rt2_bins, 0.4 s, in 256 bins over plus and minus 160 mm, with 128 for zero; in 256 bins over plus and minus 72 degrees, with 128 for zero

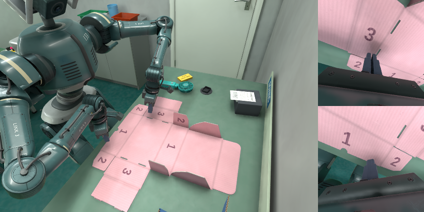R 237 -110 42, -1 0 -100, 65 -76 -1, 0. L 332 131 39, -14 -8 -99, 25 -97 4, 3. Base. Camera 700 -461 676, -35 66 -66, 90 42 -6

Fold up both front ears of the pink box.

0 149 44 128 129 127 75 255 84 174 130 134 117 111 254 128 128 128
